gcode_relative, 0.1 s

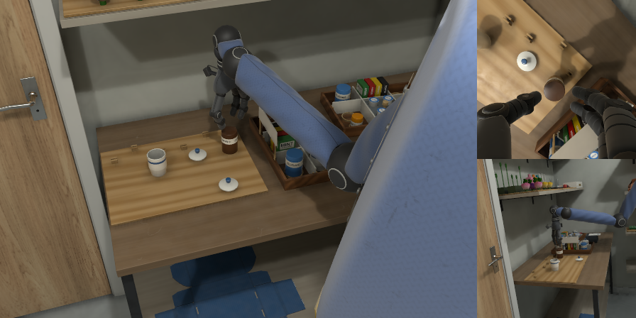R 822 -500 132, 0 0 -100, 1 -100 0, 54, tips 0 -39 176, 15 38 178, -15 37 178. Base. Camera 2 521 1021, 48 -62 -63, -80 -60 -2

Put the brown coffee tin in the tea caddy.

G91 G1 X-0.4 Y1.4 Z-4.4 A0.0 B0.0 C0.0 S53.8
